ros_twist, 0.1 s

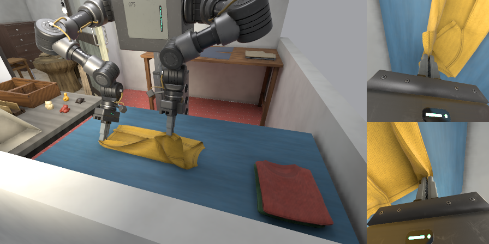R 515 -45 45, 59 3 -81, 81 4 59, 4. L 476 250 120, 34 0 -94, -94 2 -34, 3. Base. Camera 989 496 527, -79 -29 -54, -34 94 -1

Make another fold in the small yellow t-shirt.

right_twist: {linear: {x: 0.010, y: -0.007, z: 0.001}, angular: {x: 0.00, y: 0.00, z: 0.00}}
right_gripper: {position: 0.000}
left_twist: {linear: {x: 0.008, y: -0.007, z: -0.004}, angular: {x: 0.46, y: 0.04, z: 0.16}}
left_gripper: {position: 0.001}
cmd_vel: {linear: {x: 0.000, y: 0.000}, angular: {z: 0.00}}
